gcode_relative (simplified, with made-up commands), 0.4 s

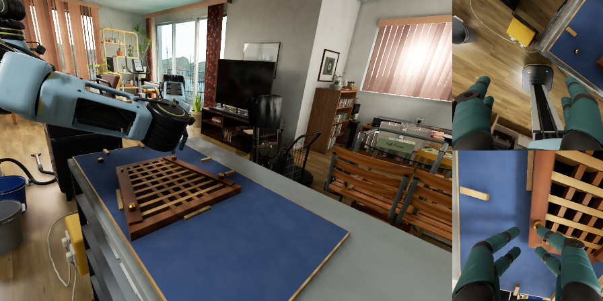R 528 -311 82, 0 0 -100, -96 27 0, 26, tips 19 -20 131, 19 22 132, -19 20 131, -19 -20 131. L 385 143 263, 0 0 -100, 0 -100 0, 112, tips 19 66 131, 19 -66 131, -19 -66 131, -19 66 131. Base. Camera -172 -666 372, 91 21 -35, 25 -97 8

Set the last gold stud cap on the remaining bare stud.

T1 G91 G1 X-21.9 Y56.5 Z1.6 A0.0 B0.1 C10.0 S25.0
T1 M100 (index) 0.0 -1.1 -0.5
T1 M100 (ring) 0.0 -1.1 0.1
T2 G91 G1 X-0.4 Y0.1 Z0.1
